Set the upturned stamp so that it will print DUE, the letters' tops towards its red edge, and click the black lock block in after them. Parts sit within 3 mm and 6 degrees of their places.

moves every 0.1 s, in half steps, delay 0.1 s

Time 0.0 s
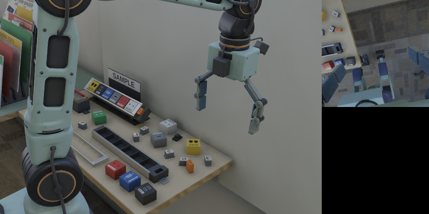C528 R543609443501600500571500430138e463527408

hold
B500501501
B502505502
B504511504
B506516506
B507521508
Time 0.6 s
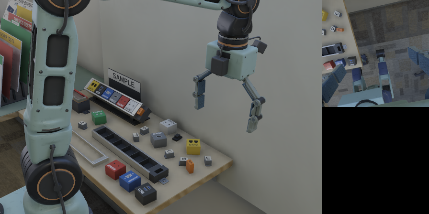C528 R541609446500600501572500430138e462527410

B508525510
B509529512
B511533513
B512535514
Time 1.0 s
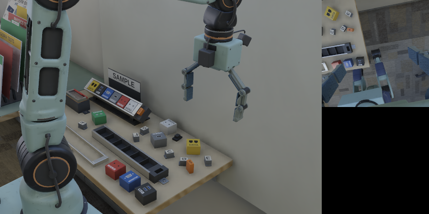C528 R535609458501600500574500433138e456527420

B512536514
B512536514
B512537514
B512536514
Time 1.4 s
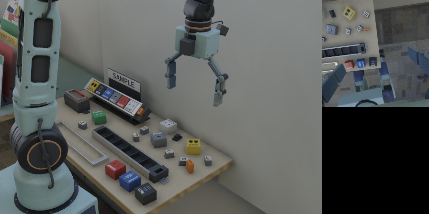C528 R525609477501600500577500436138e447527435

B511535514
B510532513
B509528512
B509524510
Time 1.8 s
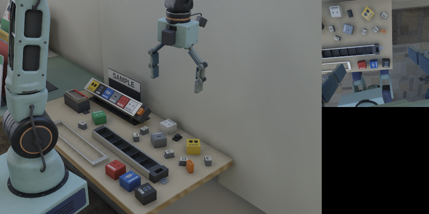C528 R514609494501600500579500439138e438527449

B507520508
B505515506
B503510504
B502505502
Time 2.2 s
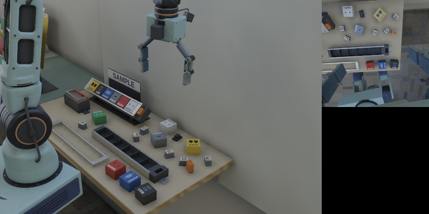C528 R507609504501600500581500441138e433527457

hold
hold
R510512498500504500460
R522528496500510500460
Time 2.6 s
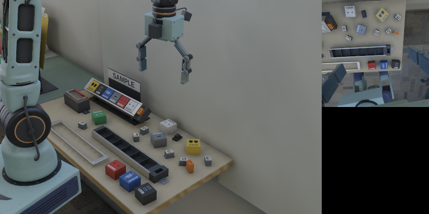C528 R506609506501600500581500441138e432527458

R540552493500518500460
R553568489500528500460
R565582486500540500460
R568586487500548500460
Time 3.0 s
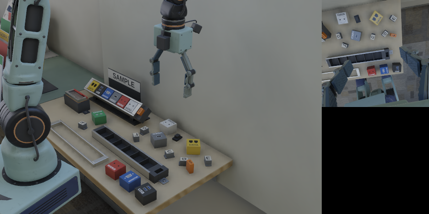C528 R514619504500600500572500431103e439529462

R570590487500552500460
R570592489499554498473
R568592487499554498500
R566592488501552497500
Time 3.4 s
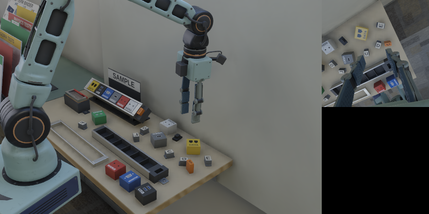C528 R529639502499600500541500409047e455535470

R562590488501544497500
R552580489499534498500
R535560496499522498500
R520542497501512497500
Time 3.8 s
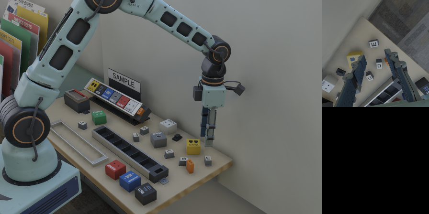C528 R542658499499600500510500400047e469545477

R508520499
hold
hold
hold
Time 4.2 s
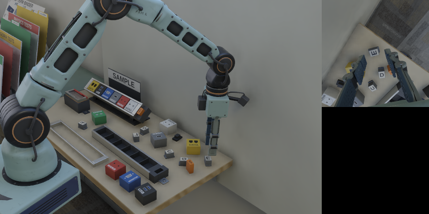C528 R545664499500600500504500400047e473548478

R496506501
R493516503
R491526505
R492532507500498500500
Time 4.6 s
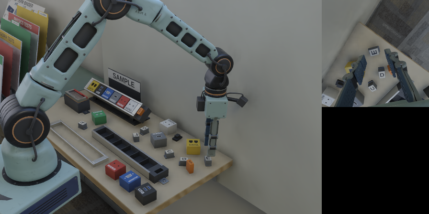C528 R544665499500600500505500400047e473548478

R493538505
R496538501
R500528500
R500516500500500500460
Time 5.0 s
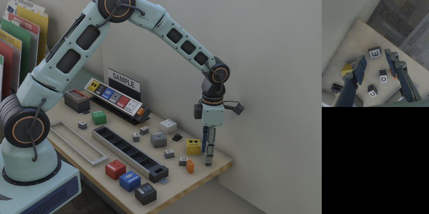C528 R543673500500600500506500400047e475551480

R500508500500500500460
R500502500500500500460
R500500500500500500463
hold
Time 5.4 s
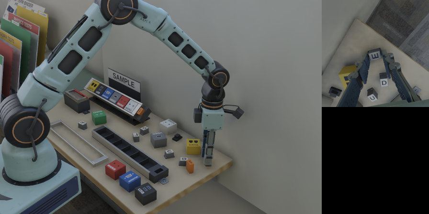C528 R543675500500600500506500400025e476552480

hold
R500496500
R500480500
R498460501500498500500
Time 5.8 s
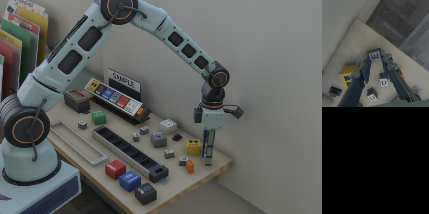C528 R543675500500600500506500400025e476551480

R490430508500490500500
R480408516502478499500
R458402531502468499500
R436412545502462499500
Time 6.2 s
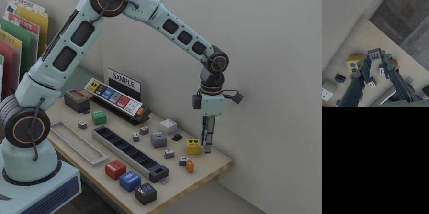C528 R541661502500600501514501401025e469545477

R417430559502456499500
R409444566502452499500
R406460569502450499500
R403470572502448499500
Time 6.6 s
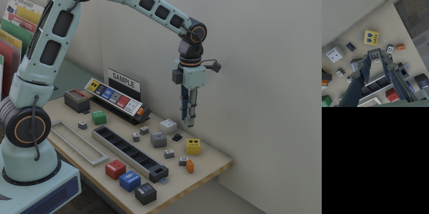C528 R524645514502600503544502410025e454535473

R400478574502442499500
R400482574502440499500
R401490573503440497500
R400496574503440497500
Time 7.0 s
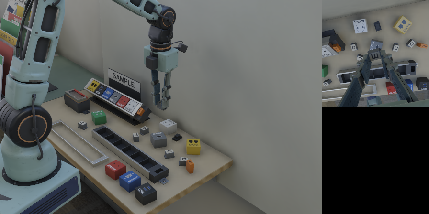C528 R502639529502600504577501436025e443531471

R400498574503438497500
R402502575503438497500
R398506576502438495500
R398510575502440495500
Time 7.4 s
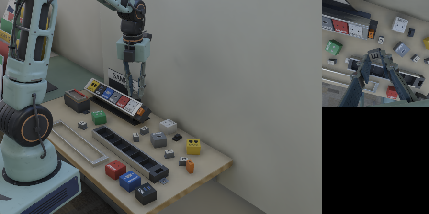C528 R480639545503600507597499478025e437530472

R400512574502442495500
R400514576502444495500
R400518576502446495500
R402522575502450495500
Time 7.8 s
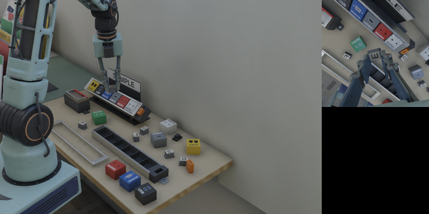C528 R458641561504599510597494521025e435532479

R404528574502454495500
R407532571502458495500
R412538567503464497500
R422542561503470497500
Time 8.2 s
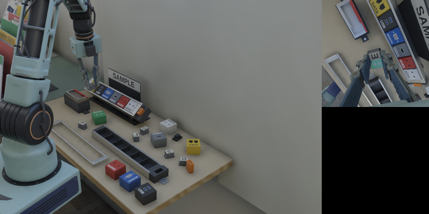C528 R437647577505599511584490554025e434537491

R450542542501480497500
R477536524502492499500
R493522509503498501500
hold
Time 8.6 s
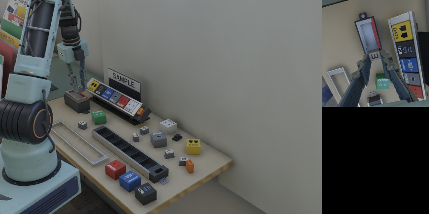C528 R425656586505599513574488566025e433543502

hold
hold
R502510499500498500500
R501518497
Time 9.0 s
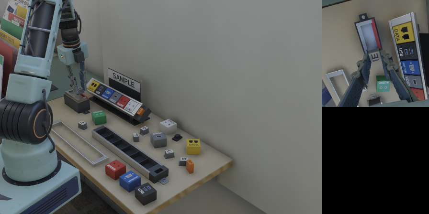C528 R425657586504599513574488566025e433543502

R501518497
R499512498
R498508494
R499504492
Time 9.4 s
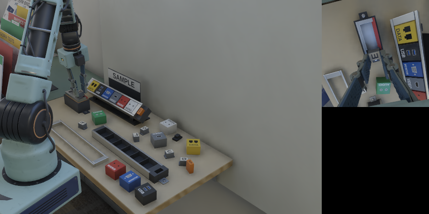C528 R425660586504599513573488567025e433544503

R500502496494500502500
R500502500489500504500
R501506504483500506500
R500510506483500506500
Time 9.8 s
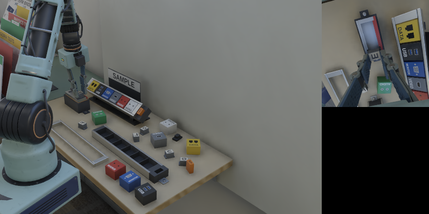C528 R425661586503600510574491567025e434545505

R500514506486500503500
R500512504494500500500
R501508502
hold
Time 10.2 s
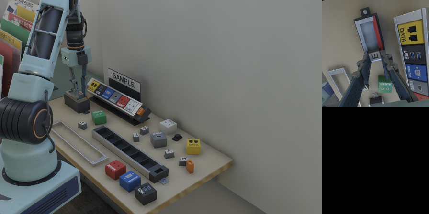C528 R425663587501600500574500567025e436550511

hold
R496508506
R492508512
R479508525
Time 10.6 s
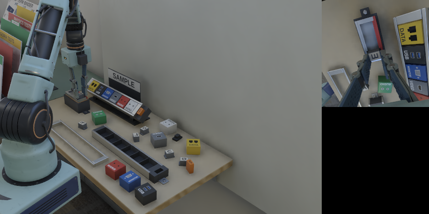C528 R425663587501600500574499567025e436550511

R468508535
R462506542
R463504544501502502500
R470502535
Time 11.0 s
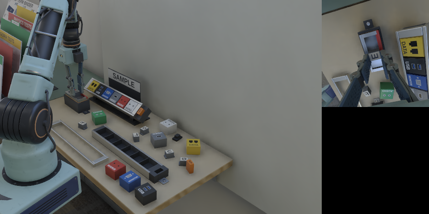C528 R419663593501600500574500567025e433555516

R481502522
R491500510
hold
hold
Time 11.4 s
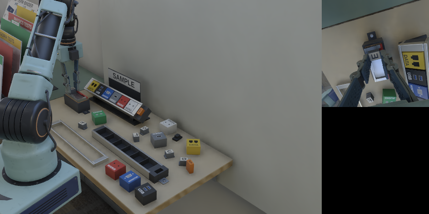C528 R414663598500600499574500567025e431558519

hold
R501500502500500500510
hold
hold
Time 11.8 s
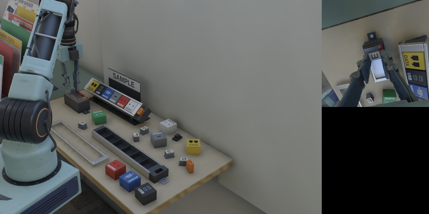C528 R414663598500600500574500567025e431558519

R500500500
R499490498500500500512
R502472495
R515458473
